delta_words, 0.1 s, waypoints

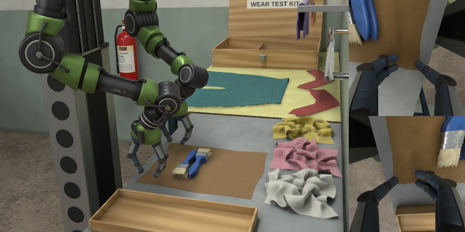R -103 570 1137, 0 100 0, 95 0 -32, 34, tips 0 -26 146, 12 25 147, -12 25 147. L -21 570 1364, 1 100 1, -95 0 33, 33, tips 0 25 145, 12 -25 146, -12 -25 146. Base. Camera 1405, -2 34 94, 100 5 0

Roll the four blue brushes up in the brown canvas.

R down 5 tipaway 0 close 1t500500500i500500500m500499500 L down 5 tipaway 0 open 1t500501500i500501500 B500500500
